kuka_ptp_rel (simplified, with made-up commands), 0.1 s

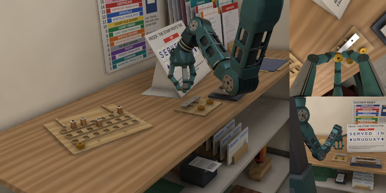R joints 29 12 117 25 -96 150, 441 -147 84, 1 0 -100, -98 -19 -1, 22, tips 0 -17 152, 18 10 152, -17 10 152. Torso joints 644. Base. Camera -237 947 519, 59 -74 -34, -80 -60 -8

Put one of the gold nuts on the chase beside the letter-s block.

PTP_REL {A1 3.00, A2 1.14, A3 -1.59, A4 -0.09, A5 -0.02, A6 -0.68}
GRIP(7.2)
